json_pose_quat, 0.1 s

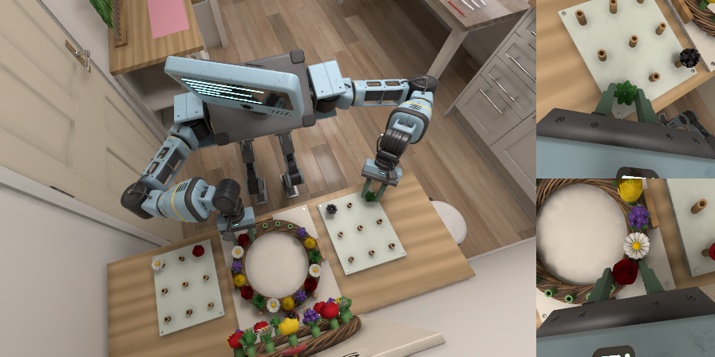R 535 -148 60, 41 0 -91, 1 -100 0, 47. L 479 303 47, 47 -33 -82, -57 -82 0, 35. Base. Camera 741 -23 910, -43 0 -90, 19 98 -10
{"right": {"position": [0.535, -0.148, 0.060], "rotation": [0.001, 0.978, 0.006, 0.208], "gripper": 0.047}, "left": {"position": [0.479, 0.303, 0.047], "rotation": [0.089, 0.910, -0.284, 0.289], "gripper": 0.035}, "base": [0.000, 0.000, 0.000]}

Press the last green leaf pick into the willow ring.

{"right": {"position": [0.535, -0.148, 0.067]}, "left": {"position": [0.479, 0.302, 0.061], "gripper": 0.025}}
